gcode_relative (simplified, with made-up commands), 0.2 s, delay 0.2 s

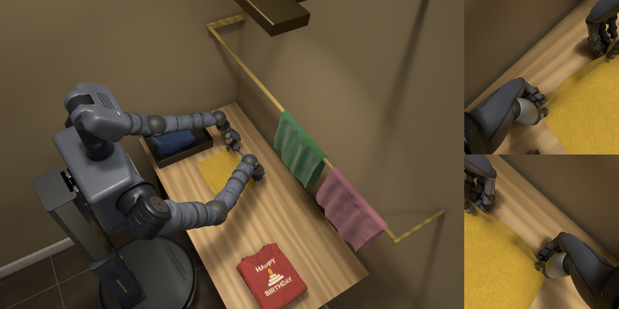R 627 -55 831, -26 11 -96, 97 4 -26, 1, tips 15 39 124, 21 54 126, 4 55 126, -12 55 122, -28 56 109. L 652 132 832, -28 -4 -96, -92 31 26, 3, tips 15 -38 124, 21 -56 126, 4 -56 125, -13 -56 122, -28 -58 110. Base. Camera -33 -696 2248, 38 45 -81, 80 -60 4

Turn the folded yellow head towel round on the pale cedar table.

T1 G91 G1 X4.8 Y-1.0 Z0.4 A-0.1 B-2.4 C0.0 S18.3
T1 M100 (thumb) 0.1 -3.4 0.0
T1 M100 (index) 0.0 1.5 0.2
T1 M100 (middle) -0.1 3.1 0.0
T1 M100 (ring) 0.0 4.2 0.0
T1 M100 (little) 0.0 4.4 0.0
T2 G91 G1 X5.1 Y-1.0 Z0.3 A-1.0 B-2.4 C0.5 S21.5
T2 M100 (thumb) 0.0 4.2 0.7
T2 M100 (index) 0.0 -3.4 0.2
T2 M100 (middle) 0.0 -3.7 0.4
T2 M100 (ring) 0.0 -3.4 0.0
T2 M100 (little) -0.1 -6.0 0.0
